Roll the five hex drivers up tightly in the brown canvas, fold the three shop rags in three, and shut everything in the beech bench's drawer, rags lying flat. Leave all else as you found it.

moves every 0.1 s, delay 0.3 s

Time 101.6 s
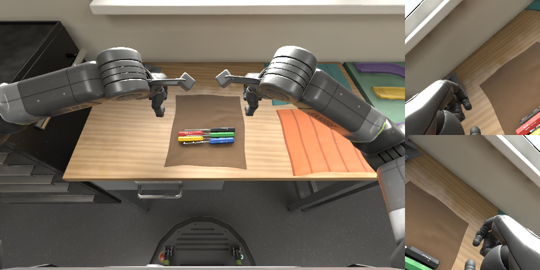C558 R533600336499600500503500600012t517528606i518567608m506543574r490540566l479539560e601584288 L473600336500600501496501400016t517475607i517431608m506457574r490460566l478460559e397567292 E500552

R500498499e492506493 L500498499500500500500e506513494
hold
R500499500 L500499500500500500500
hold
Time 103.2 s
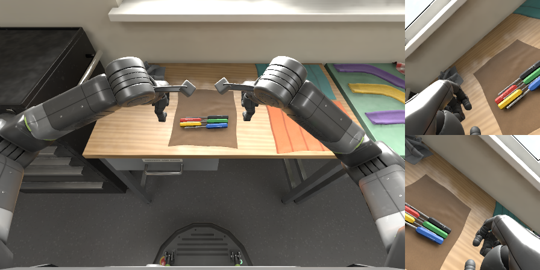C556 R533603341499600500503500600013t517528606i518567608m506543574r490540566l479539560e597592291 L473603341500600501496501400016t517475607i517431608m506457574r490460566l478460559e400578295 E500552

R500496495
hold
hold
hold
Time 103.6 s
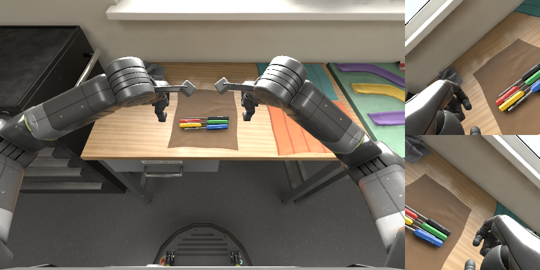C556 R533603339499600500503500600012t517528606i518567608m506543574r490540566l479539560e598592288 L473603339500600500496500400016t517475607i517431608m506457574r490460566l478460559e400578291 E500552

hold
hold
hold
Lt500501502i499498504m500500502
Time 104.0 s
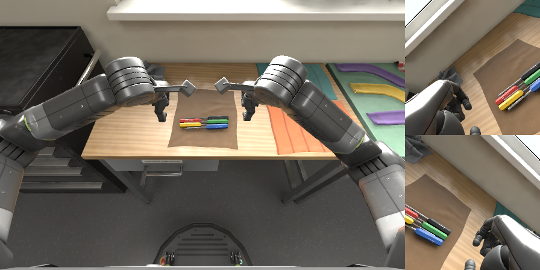C556 R533603340499600500503500600012t517528606i518567608m506543574r490540566l479539560e597592288 L473603339500600500496500400016t517475607i517431608m506457574r490460566l478460559e400578292 E500552

Lt501508511i499489513m499499515r500501506l500500502
Lt501520517i501475517m498482538r499497529l502504517
Lt500530514i504470511m498450546r497471552l499486542
Lt500528505i505481503m499442532r498443546l494451544
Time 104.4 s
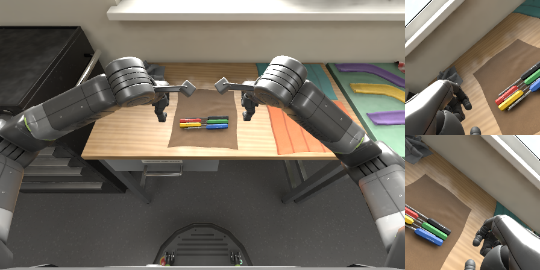C556 R533603340499600500503500600012t517528606i518567608m506543574r490540566l479539560e597592288 L473603339500600500496500400020t517478611i516427614m506457579r490461568l478461560e400578292 E500552

Lt498516499i503492499m500464512r499445523l492438523
Lt498506498i501497499m500481500r500468503l494453499
Lr500484498l499481494
Lr500490498l501494497
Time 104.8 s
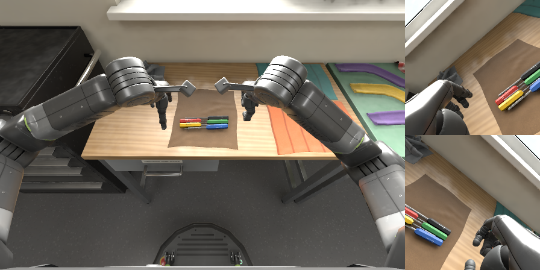C556 R533603340499600500503500600012t517528606i518567608m506543574r490540566l479539560e597592288 L473603339500600500496500400095t517511624i521398626m504402627r488411624l473417610e400578292 E500552

Ll501498499
Rt501497504i499504506m500500504r500500501 Ll500498499
Rt501487513i499516515m499503520r500499513l500499504
Rt501477517i501530516m498523541r498511539l501501526 Ll500498499
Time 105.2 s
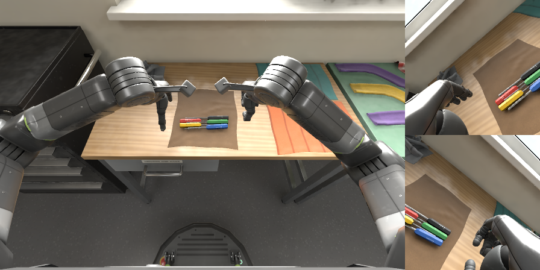C556 R533603340499600500503500600012t517528606i518567608m506543574r490540566l479539560e597592288 L473603339500600500496500400096t516512623i521396625m504394625r488394622l472398603e400578292 E500552

Rt500469512i503532508m498555543r497546552l497524545
Rt498474503i505520501m499552527r497561538l491559537
Rt497485499m500537508r500547513l492558515
Rt497493498m500516500r501524500l498534498
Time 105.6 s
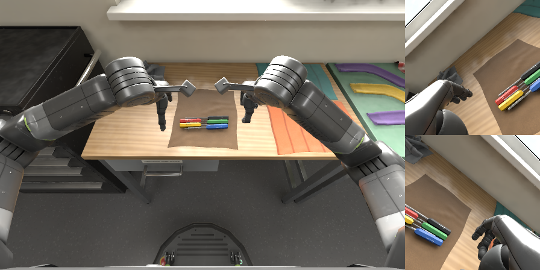C556 R533603340499600500503500600050t518509623i517592625m504556609r489543597l480537579e597592288 L473603339500600500496500400096t516512623i521396625m504394625r488393621l472395602e400578292 E500552

Rr500512498l501513495
Rt500499500
Rl500505497
Rl500502499
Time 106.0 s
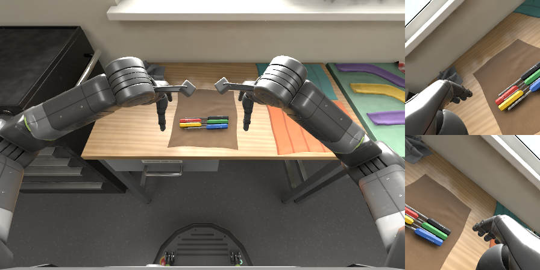C556 R533603340499600500503500600096t515488623i521606624m504606626r488604622l472599605e597592288 L473603339500600500496500400096t515512623i521396625m504394625r488393621l472395602e400578292 E500552

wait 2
Rl500501500
R500500499t500507502i500495501m500495500r500494500l500498501 Lt500489502i500505501m500505500r500506500l500504502
Rt500512501i500490501m500490500r500489500l500493504 L500501499t500484502i500510501m500511500r500511500l500508504
R499502498t500513501i500487501m500488500r500488500l500490505 L501502499t500484501i500509500m500512500r500512500l500508504
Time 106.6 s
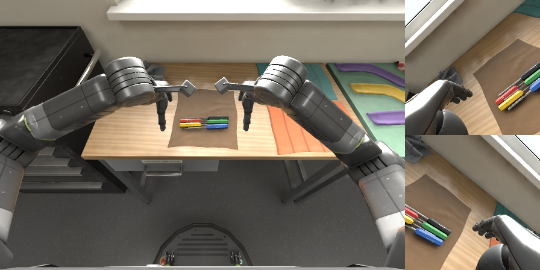C556 R533603340499600500503500600096t515487623i521606624m504606625r487607621l472603603e597592288 L473603339500600500496500400096t515512623i521396625m504394625r488393621l472395602e400578292 E500552

R498504498500499501500t499511500i500489500m500488500r500488500l500489504 L501504498500501499500t499489500i501506499m500512500r500512500
R497506497500498501500t499511500i500489500m500488500r500487500l500489503 L502506498500502499500t499489500i501507499m500512500r500512500l500505503
R497508497500498501500t500511500i500490500m500488500r500488500l500490501 L502508498500502499500t500487500i500510500m500512500r500512500l500509503
R496509497500498502500t500511500i500489500m500488500r500488500l500488500 L503509498500502498500t500487500i500511500m500512500r500512500l500509502
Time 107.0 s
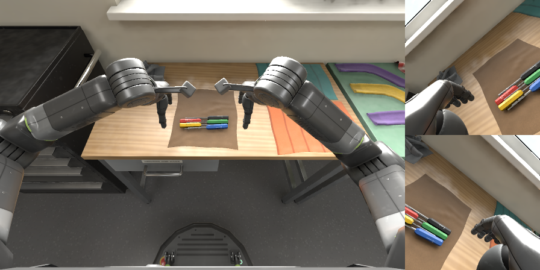C556 R533604339499600500503500600082t516499625i521595626m504597625r487596621l473596607e597592288 L474604339500600501496501400076t516497625i520407626m504404625r488404621l472402606e400578292 E500552

R496509497t500510500i500489500m500488500r500488500l500489500 L503509497500502498500t500491500i500511500m500512500r500512500l500510501
R496509497500498501500t500509500i500488500m500488500r500488500l500489500 L503509497500502498500t500491500i500511500m500512500r500512500l500507499
R496509497501498501500t500509500i500494500m500495500r500495500l500496500 L503509498500502498500t500498500i500512500m500505500r500505500
R496509497501498502500t500503500i500494500m500495500r500495500l500497500 L503509498500502499500t500497500i500506500m500505500r500505500l500507499
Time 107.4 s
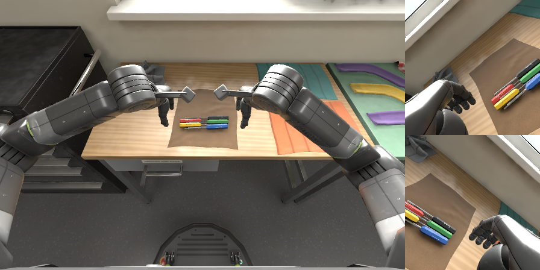C556 R532608339497600499500501600050t515514625i521579626m504579625r487579621l473578609e598595285 L475608339502600500493500400045t515481625i521419626m504421625r488421621l473416611e399581290 E500552

R496510496500498502500t500504500m500496500 L503509498500502499500t500498499i500502499m500502499l500509500
R496509497t500502499i500497499m500499499r500498500 L503509498500502498500t501493498i500503499m500503499
R496509497500498501500t501509498i500495499m500498499 L502509498500502498500t500499500i500502500m500501500l500501500
R496509497500498502500t500502500i499500500m500499500 L502509498500502498500t500496499i500504500m500501500l500501500
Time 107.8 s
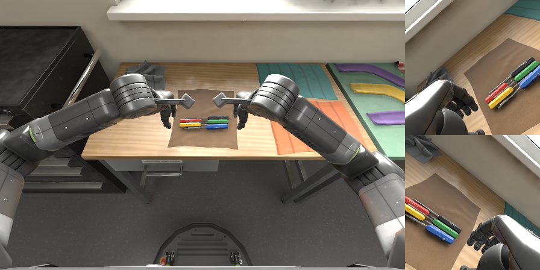C556 R530612338495600500497500600032t515523625i521569626m504570625r487569622l472571609e599597283 L476612338504600500490500400029t515476625i521431626m504431625r488431622l473425609e399583288 E500552

R496509497500498502500i500501501 L502509498500502499500t501492498i500505499m500502500
R496509497 L502510497500502499500t500502500i500499500m500501500
R496509497500498501500i500501500 L503510498500502498500
R496509497500498502500 L503509498500502498500t499506502
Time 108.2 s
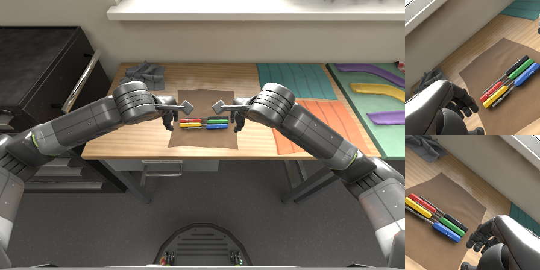C556 R528617337493600499494500600024t515528624i521566625m504567625r487568621l472570609e599599281 L477616338507600499487500401022t515471623i521435625m504432625r488432621l473429609e398586286 E500552

R497509497 L503509498500502499500
R497510497500499501500 L502509498500502499500m500499500
R497509497500498501500 L502509498
R498510497 L501509498500501499500
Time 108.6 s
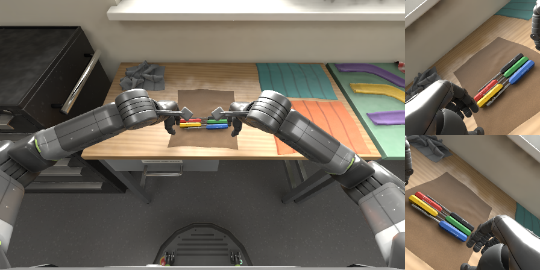C556 R526621336491600499492500600026t515526624i521567626m504567625r487568621l472570609e599601279 L479621337509600499484500401025t515474624i521433625m504433625r488432621l473430609e397588284 E500552

R499510498 L502510498
R499510499 L501510498
R499509499 L501510498
R499510498 L501510499e499501499
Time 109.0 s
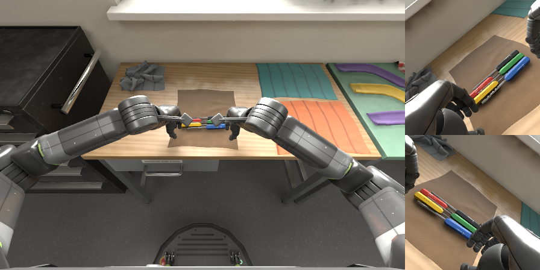C556 R525625335490599498490501599026t515526624i521567626m504567625r487568621l472570609e599603277 L479625337510599498482500402026t515474625i521433625m504432625r488432621l473430609e397589283 E500552

R500510498 L500510499
R500509499 L500508499
R500508499 L501508498
R499506499 L501506499
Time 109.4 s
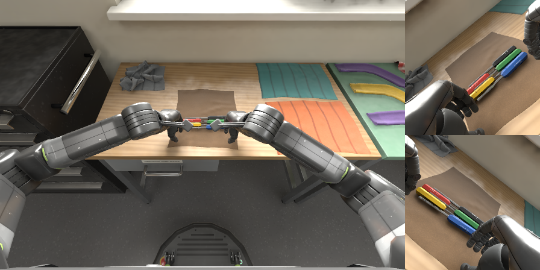C556 R525630335490599498490501599026t515526624i521567626m504567625r487568621l472570609e599605275 L480630336510599498482500402026t515474625i521433625m504432625r488432621l473430609e397591282 E500552

R500504499 L500504499
L500502499
R500500499
hold
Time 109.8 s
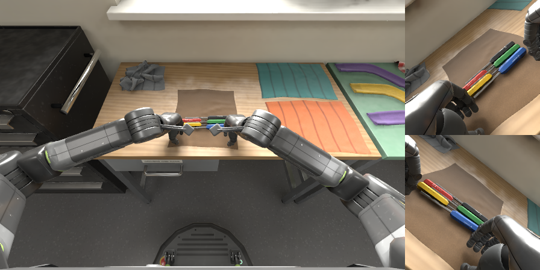C556 R524633335490599498490501599026t515526624i521567626m504567625r487568621l472570609e599606274 L480633336510599498482500402026t515474625i521433625m504432625r488432621l473430609e397592281 E500552

hold
hold
R500501499 L500500499
R500502499 L500502499
R500502499 L500502499
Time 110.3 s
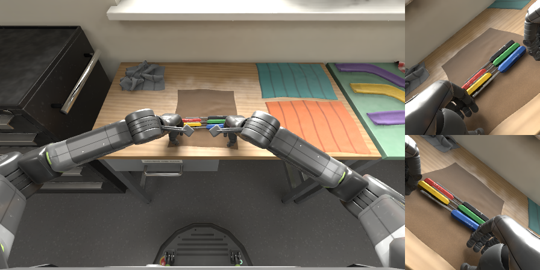C556 R524634335490599499490500599026t515526624i521567626m504567625r487568621l472570609e599606273 L480634336510599498482500402026t515474625i521433625m504432625r488432621l473430609e398592281 E500552

R500502500 L501502499
R500502499 L501502499
R500502499 L500502499
R500503499500500501500 L500502499
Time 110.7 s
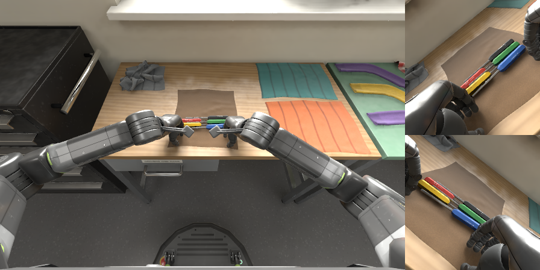C556 R524635335490599499490500599026t515526624i521567626m504567625r487568621l472570609e599606273 L480635336510599498482500402026t515474625i521433625m504432625r488432621l473430609e398593281 E500552

Lm500500501
Rm500501501
L500502500
hold
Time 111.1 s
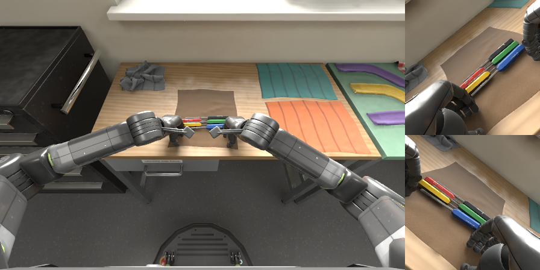C556 R524636335489599499490500599026t515526624i521567626m504567625r487568621l472570609e599606273 L480636336510599499482501402026t515474625i521433625m504432625r488432621l473430609e398593281 E500552

Lt501500499
Lm499499501
hold
Rm500502502 L500502499499500500500
Rt500502500i500498500m500500501r500498500l500498500 Lt500500501i500501500m500501501r500501500l500502500
Rt500505499i500497499r500494500l500493500 L499503500m501500500r500504500l500504500
R499503500t501513497i500493498m500498499r500494500 L500503501t501490498i500505499m500503499r500506500l500506500
R499502501t502521493i500489497m500495498 L500502501t502478493i499511497m500506498r500506500l500505500
R499502502t503526490i500487496m500493498r500498500 L500502502t503471489i499515495m500508498
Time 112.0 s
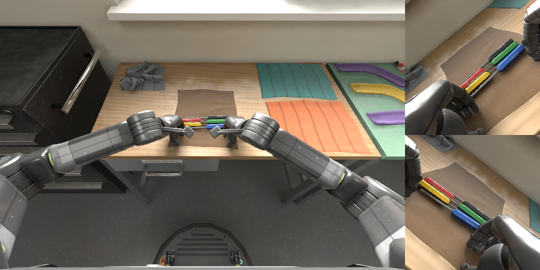C556 R524635335489599499490500599025t515527624i521566626m504566625r487567622l472569609e599606273 L480636337510599499482501402025t515474624i521433625m504434625r488433621l473431609e398593281 E500552

R500502502i500490497m500494499r500498500l500498500 L500501502t502479491i499512496m500507498r500502500l500502500
R500501502t501510496m500495500r500498500l500498500 L500501502t501488495i500508497m500506499r500502500l500503500
Rt499486506i500503502m500502502r500500501 L500501502i500509497r500502501l500503500
R500499499500500500500i500505502m500504502r500500501l500498500 L500499499t498514507i501496503m500497504r499500501l500501500
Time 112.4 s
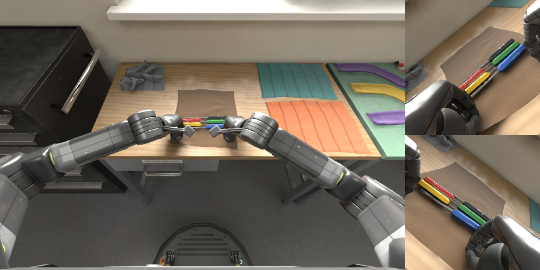C556 R524636336489599499490500599000t516548618i521557623m504561623r487560621l472563609e599606273 L480636337510599498482500402000t517453618i520443622m504441623r488440621l472437609e398593281 E500552

Rt500497502i499499500m500501501r500499501l500497500 Li500498502m500497503l500499500
Rt501514495i499492498m500497500r500498500 Lt499508504i500497501r500501500l500501500
Rt502520492i499489496m500495499 Lt501487496i500507498m500503500r500504500l500505500
Ri500492497l500499500 Lt503475489i499513495m500506498r500504500
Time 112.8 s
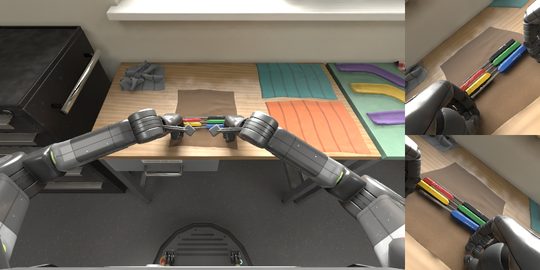C556 R524636336489599499490500599007t516538623i521560625m504560624r488558622l472560609e598606273 L480636338510599498482500402004t515461623i521441625m504443624r487442622l472439610e399593281 E500552

Rt499488504i501502501m500501502r500503500l500502500 Lt503478490
Rm500503502 Lt500512504i500497502m500495502r500495500l500495500
Rt500493504i500501501m500501502r500497500l500495500 Lt500508504i501499501m500500502r500503500l500503500
R500499500t500501501i500497500m500498501r500496500 L500499499t500505504i501502501m500502502r500505500l500506500
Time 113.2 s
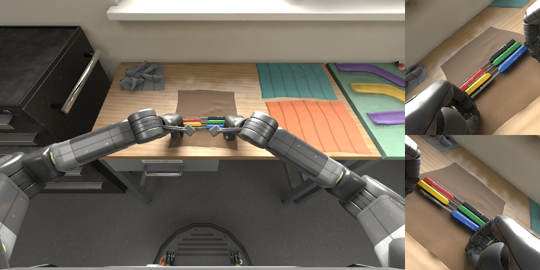C556 R524636336489599499490500599000t515546621i521557624m504557624r488557621l472559609e598606273 L480636338510599498482500402000t515451620i520444624m504447623r487446622l472444610e399593281 E500552

R500497500t500504500i500496500m500497501r500495500l501494500 L500497500t500498501i500504500r500505500
R500495500t500505500i500496500m500496500r500495500l501494500 L500495500t500495500i500505500m500504500r500506500l501505499
R500493501t500504500i500496500m500495500r500495500l500495500 L500493501t500495500i500505500m500505500
R500491501t500504500i500496500m500495500r500495500 L500491501t500495500i500506500m500505500
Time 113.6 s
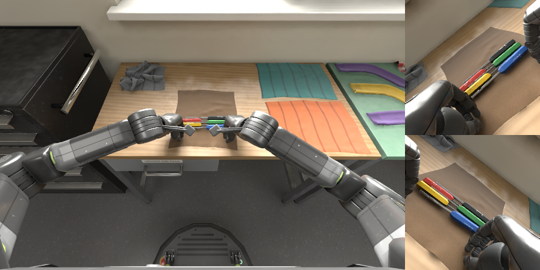C556 R524635336489599499490500599000t515540624i521555625m504556625r488555621l472554610e598606273 L480635338510599498482500402000t515458625i521445626m504447625r487449622l472448610e399593282 E500552

R500491500t500505500i500495500m500495500r500496500 L500491500i500507498l500501500
R500493500i499494499m500495500 L500493500t501488496i499507497m501503498
R500495500t501503498i499497499m500499499r500502500l501504500 L500495500t500499499i499501500m500498499r500496500l500496500
Rt501501499m500501499r500503500 Lm500498499
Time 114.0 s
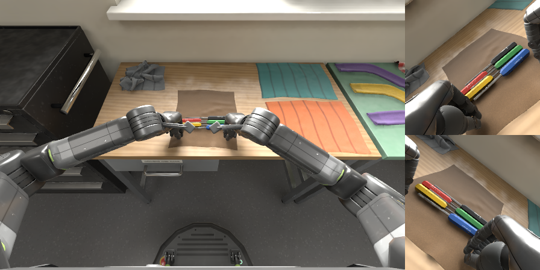C556 R524632337489599499490500600000t515542625i522553626m504550626r487548622l472549610e598605274 L480633338510599498482500402000t515458626i522449626m504451626r487453622l472451609e399592282 E500552

Rr500503500
Rt501505499 Lt501494498i500502499m500501500
Rt501505498 Lt501494498m500501500
Rm500499500 Lt501496499i500501500
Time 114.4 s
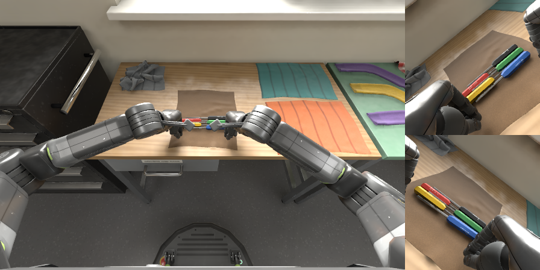C556 R524631337489599499490500599000t514540626i521549625m504550625r487550622l473553610e598605275 L480632338510599498482500402000t514460626i521450626m504450625r487449622l472447609e399591283 E500552

hold
Lt501497499i500499500
hold
hold
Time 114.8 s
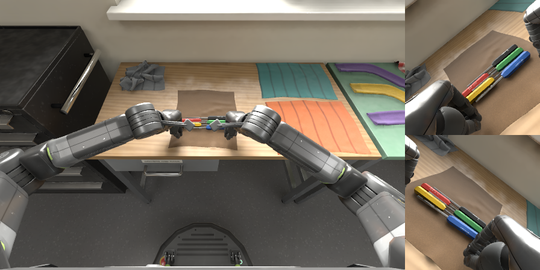C556 R524631337489599499490500599000t514540625i521549625m504550625r487551622l473553610e598605275 L480632338510599498482500402000t514460625i521450625m504450625r487449622l472447609e399591283 E500552

hold
Ri501501500
hold
hold
Rt501504499i500502500
Li501498500
hold
hold
Lt501497499m500499500
hold
hold
Lt501496499
Lm500501500
hold
hold
Lt501497499
hold
hold
hold
Lt501496499
Rt500504499
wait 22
Rt501503499i501504501m500501500r500501500l499500500 Lt501497499i500496501m500499500
R500499499501500500500t500491501i501516503m499512502r499512503l497511502 L500499499501500500500t500509501i502484503m500488502r499489502l497489503
R500499498502501500500t500470502i503537504m499532503r499530504l496525502 L500498498502499500500t500530502i503465504m500472503r499472503l497475503
R500498497502501501500t501456499i501544501m500542500r499540501l500539497 L500498497502499499500t501544500i501454500m500456500r499461501l499464498
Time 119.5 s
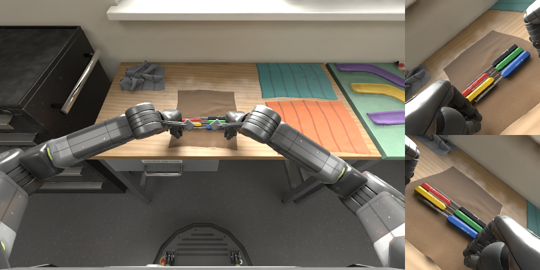C556 R524631337489599499490500599000t514540625i521549625m504550625r487551622l473553610e598605275 L480632338510599498482500402000t514460625i521451625m504450625r487449622l472447609e399591283 E500552

R500498496502501501500t501465498i499537497m501530499r501529498l503534493 L500498497502499499500t501535498i499465498r501464497l503467493
R500498497502501501500i498517496m501516498l503518494 L500498497503498499500i498482497l503480494
R500498497503501501500i499506498m500508498r501510497l501507497 L500498497503498499500i499488497m500493498l502491496
R500498497503502501500t500499499i499501499 L500498496503498499500i499492497
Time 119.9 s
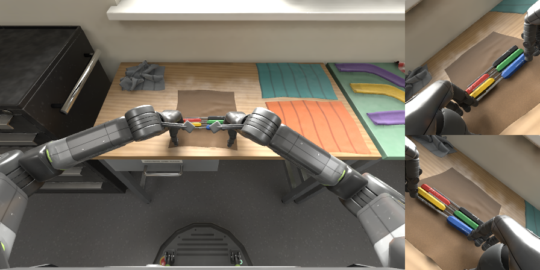C556 R524631336488599502491497600078t515500626i523594628m504591627r486590624l471592608e599606274 L480631338511599501483503401076t514500626i523409628m504408627r486409624l470410609e398592282 E500552

R500499496503502501500m500503499 L500498497502498499500
R500499496r500501500 L500498497502499499500
R500498497502501500500 L500498497503499499500
R500497497503501501500 L500498496503498499500
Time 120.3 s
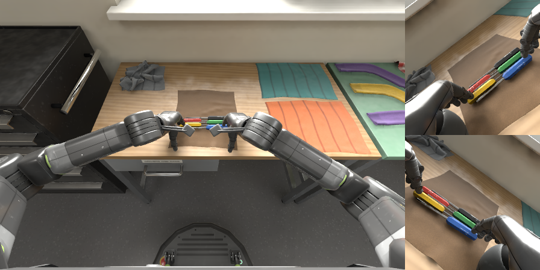C556 R524631336487599506494493600090t515495624i521599625m504599625r487600621l472599605e599607272 L480631337513599505487507401089t515506625i521402626m504401625r487400621l472401605e398593280 E500552

R499498497503501501500 L500499497503498499500
R500499497503502501500 L500498497503499499500
R499499496503501501500 L500499496503499499500
R500499496503501500500 L500499496503498499500
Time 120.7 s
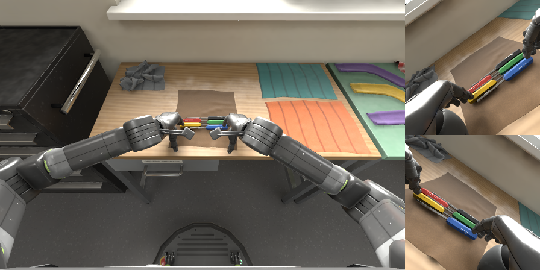C556 R524630335486599509495490599090t515494624i521599625m504599625r487600622l472599605e600607271 L480630336514599509489510401089t515506624i521402627m504401625r487400621l472401605e397594279 E500552

R500500495503501500500 L500500495503498499500
R500501495504501501500 L500500495503499499500
R500501494504501501500 L500502494504499499500
R500501494504502500500 L500502494504499500500
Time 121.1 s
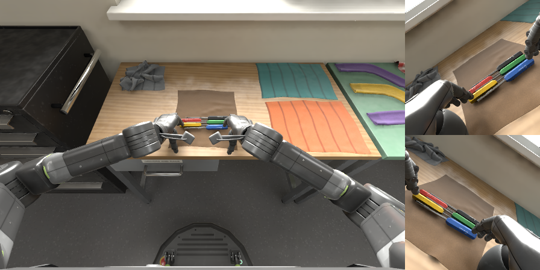C556 R524630334486598514497486599090t515494624i521599625m504599625r487600622l472599605e600608269 L480630335515598514491515402089t515506624i521402627m504401625r487400621l472401605e396595277 E500552

R500503494504502500500 L500502494504499500500
R500503494504501501500 L500503493504499499500
R500502493504501501500 L500503493504499499500
R500502493504501500500 L500502494504499500500
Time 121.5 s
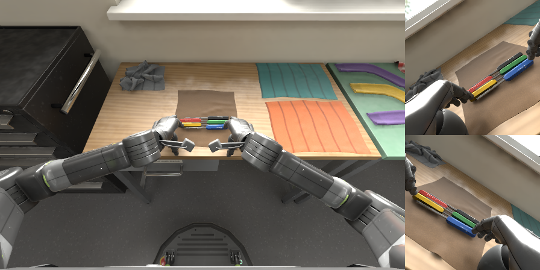C556 R524631332486597521499479598090t515494624i521599625m504599625r487600622l472599605e600611265 L480631333516597520493521403089t515506624i521402627m504401625r487400621l472401605e396598274 E500552

R500503494504501500500 L500502494504499500500
R500503495504501500500 L501503494504500499500
R500502494504501500500 L501503494504500499500
R500502494504501500500 L500502494504499499500
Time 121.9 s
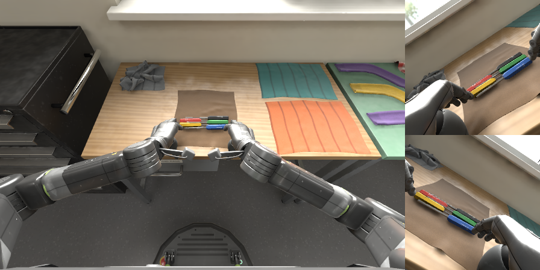C556 R524633329485595526501473596090t515494624i521599625m504599625r487600622l472599605e601612261 L480632330516595526494527404089t515506624i521402627m504401625r487400621l472401605e395600271 E500552

R500503494504502500500e502502494 L500503495504499500500e499502495
R500504495503501500500e501501495 L500504496503499500500
R500505497502501500500 L500505497502499500500
R500506499 L500506498
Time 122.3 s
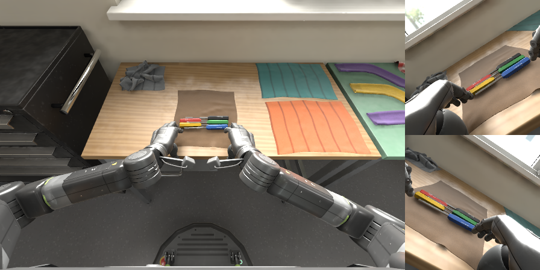C556 R524634327485594532502468595090t515494624i521599625m504599625r487600622l472599605e601613258 L480634329517594531495532405089t515506624i521402627m504401625r487400621l472401605e395602268 E500552

R500507499 L500506499501500500500
R500507500 L500507500
R500506500 L500507500
R500505500 L500505500
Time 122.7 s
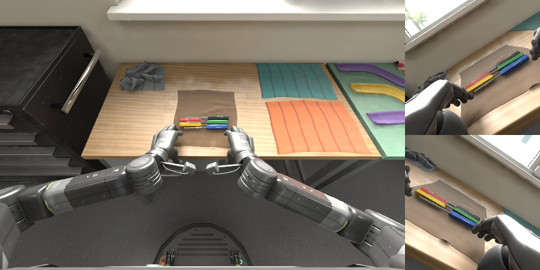C556 R524636326486593534504466594090t515494624i521599625m504599625r487600622l472599605e602614256 L480636328517593534496535406089t515506624i521402627m504401625r487400621l472401605e395603266 E500552

R500504500 L500503500
R500502500 L500502500
hold
hold
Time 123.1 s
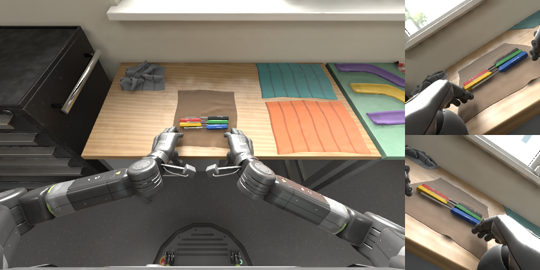C556 R524639326486593534504466594090t515494624i521599625m504599625r487600622l472599605e602615255 L480639328517593534496535406089t515506624i521402627m504401625r487400621l472401605e395604266 E500552

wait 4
L500500501
hold
hold
hold
R500500500
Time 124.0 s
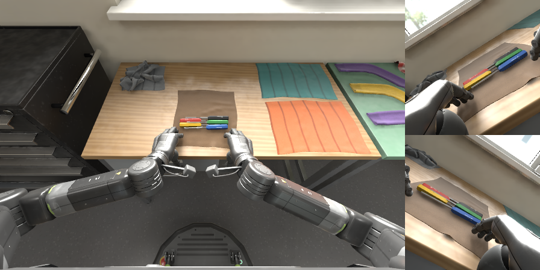C556 R524639326486593534504466594090t515494624i521599625m504599625r487600622l472599605e602615255 L480639328517593534496535406089t515506624i521402627m504401625r487400621l472401605e395604265 E500552

R500501500 L501500500
R500502500 L501501500
hold
R500501500 L500501499
R499502499 L500501499
L500501500
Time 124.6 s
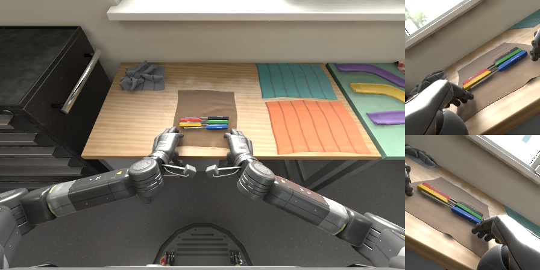C556 R524640326486593534504466594090t515494624i521599625m504599625r487600622l472599605e601615254 L481640328517593534496535406089t515506624i521402627m504401625r487400621l472401605e395604265 E500552

R500502500500500500500 L500502500
hold
Rm500498501 Lm501501501
hold
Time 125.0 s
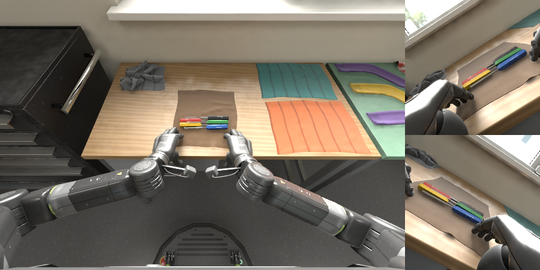C556 R523640326486593535504465594091t515494624i521599625m504601625r487600622l472599605e601615254 L481640328517593534496535406090t515506624i521402627m504400625r487400621l472401605e395604265 E500552

hold
Rm500497501
R500502499 L501501499m500502500
R500502498 L501501497
R500501496 L501501495
R500501494m500496500 L500501494m499503500
R500502492m500495500 L499501492i501496498
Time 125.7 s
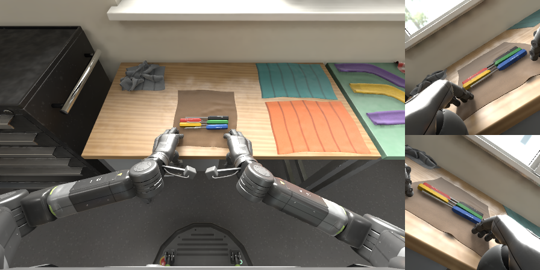C556 R523640326486592535504465594091t515494624i521599625m504601625r487600622l472599605e601615254 L481640328517592534496536407090t515506624i521402627m504399625r487400621l472401605e395605265 E500552

R500501491 L499502491i501495497m499504501
R500501490m500494500 L500501491
R500502491 L500501491i500500499m500505501
R500502491 L500501491i500502501
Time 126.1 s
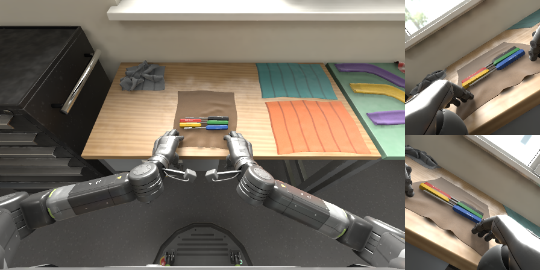C556 R523640324486592535504465594091t515494624i521599625m504601625r487600622l472599605e602616252 L481640325517592534496535407091t515506624i521401626m504399625r487400621l472401605e395605263 E500552

R500501491m500494501 L500502491m500505500
R500501491 L500502491m500506501
R500502491 L500501490
R500502491 L499501490m500506501
